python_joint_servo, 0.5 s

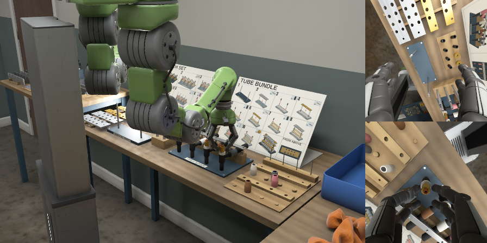R joints -32 1 48 61 125 141 2, 463 46 953, 0 0 -100, -91 42 0, 23, tips 19 -20 147, 18 19 146, -18 19 146, -18 -19 146. L joints 61 -5 80 41 111 159 -135, 301 589 1068, 0 0 -100, 100 -9 0, 126, tips 18 74 147, 18 -74 147, -18 -74 147, -18 74 147. Torso joints 804. Base. Camera -263 -995 1529, 44 82 -35, 88 -48 0
right.servo_j([-0.566, 0.011, 0.838, 1.060, 2.187, 2.459, 0.042])
right.gripper.move(0.023)
right.move_thumb(0.019, -0.020, 0.147)
right.move_index(0.018, 0.019, 0.146)
right.move_middle(-0.018, 0.019, 0.146)
right.move_ring(-0.018, -0.019, 0.146)
left.servo_j([1.057, -0.085, 1.405, 0.718, 1.931, 2.768, -2.357])
left.gripper.move(0.126)
left.move_thumb(0.018, 0.074, 0.147)
left.move_index(0.018, -0.074, 0.147)
left.move_middle(-0.018, -0.074, 0.147)
left.move_ring(-0.018, 0.074, 0.147)
torso.move(0.804)
base.move(0.000, 0.000, 0.000)

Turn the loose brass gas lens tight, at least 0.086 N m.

right.servo_j([-0.583, -0.152, 1.076, 0.943, 2.246, 2.377, -1.093])
right.move_thumb(0.019, -0.020, 0.146)
right.move_index(0.018, 0.020, 0.146)
right.move_ring(-0.018, -0.019, 0.147)
